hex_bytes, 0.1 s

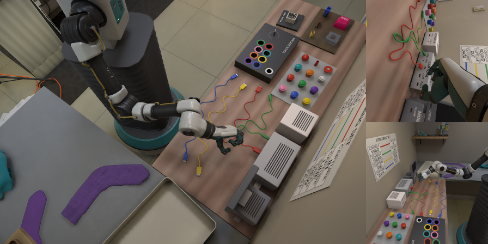R 118 916 297, 43 68 -59, 83 -4 55, 17, tips 17 25 106, 17 69 107, 7 44 74, -10 40 66, -21 39 60. Base. Camera 1012, -8 91 42, 100 9 0

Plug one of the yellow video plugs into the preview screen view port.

81174F7EE89C81A899D3A800800800800800800800800800800800800800800800800800800
